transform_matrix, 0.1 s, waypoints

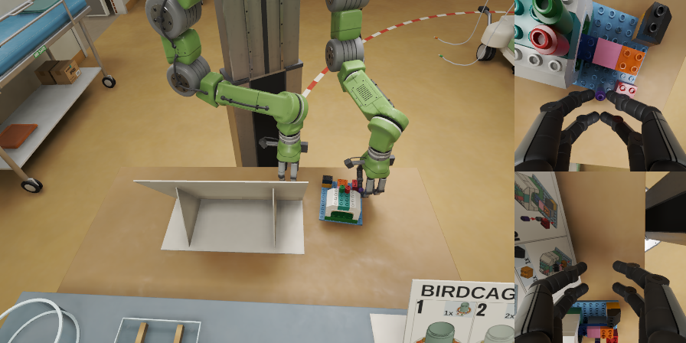R 228 -66 72, 0 0 -100, -83 56 0, 36, tips 18 -26 146, 18 26 146, -18 26 147, -18 -27 146. L 372 132 47, -1 -1 -100, -94 34 0, 15, tips 18 15 146, 18 -16 146, -18 -8 145, -18 7 146. Base. Camera 822 -376 802, -65 22 -73, 39 92 -7
right matrix: -0.559 -0.829 0.005 0.228 -0.829 0.559 -0.001 -0.066 -0.002 -0.004 -1.000 0.072; gripper: 0.036; thumb: 0.018 -0.026 0.146; index: 0.018 0.026 0.146; middle: -0.018 0.026 0.147; ring: -0.018 -0.027 0.146
left matrix: -0.338 -0.941 -0.008 0.372 -0.941 0.338 -0.009 0.132 0.011 0.004 -1.000 0.047; gripper: 0.015; thumb: 0.018 0.015 0.146; index: 0.018 -0.016 0.146; middle: -0.018 -0.008 0.145; ring: -0.018 0.007 0.146
base: 0.000 0.000 0.000

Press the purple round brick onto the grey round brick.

right matrix: -0.566 -0.824 0.001 0.228 -0.824 0.566 0.000 -0.066 -0.001 -0.001 -1.000 0.072; thumb: 0.018 -0.027 0.146; index: 0.018 0.027 0.147; middle: -0.018 0.027 0.147; ring: -0.018 -0.026 0.146
left matrix: -0.339 -0.941 0.001 0.371 -0.941 0.339 -0.006 0.132 0.005 -0.002 -1.000 0.046; gripper: 0.027; thumb: 0.018 0.023 0.146; index: 0.018 -0.024 0.146; middle: -0.018 -0.021 0.145; ring: -0.018 0.020 0.146
base: 0.000 0.000 0.001
